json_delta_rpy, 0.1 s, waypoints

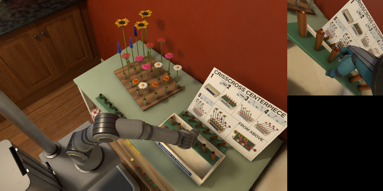R 483 -281 95, 0 -1 -100, 100 2 0, 46, tips 12 11 105, 17 69 105, 3 70 105. Base. Camera 55 -422 1017, 38 44 -81, 75 -67 -1

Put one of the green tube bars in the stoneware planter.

{"arm": {"position": {"x": 0.0, "y": 0.0, "z": -20.0}, "grip": 0.39, "thumb": {"thumb_x": 2.8, "thumb_y": 31.1, "thumb_z": -8.1}, "index": {"index_x": 0.5, "index_y": -20.8, "index_z": -3.3}, "middle": {"middle_x": 0.2, "middle_y": -11.5, "middle_z": -2.3}}, "base": {"forward": -0.1, "left": -0.3, "turn_left": 0.0}}
